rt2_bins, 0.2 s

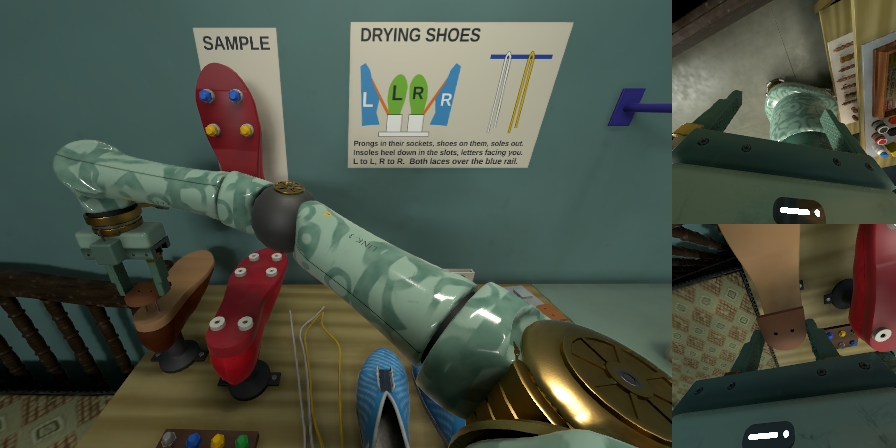R 676 -180 969, 0 0 -100, -82 -57 1, 58. L 314 177 724, 0 0 -100, 0 -100 0, 110. Base. Head -55 25. Camera 182 -76 1267, 52 -74 -42, -82 -57 0

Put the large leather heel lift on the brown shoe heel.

0 127 128 127 128 128 128 143 128 128 128 128 128 128 0 128 128 128 128 128
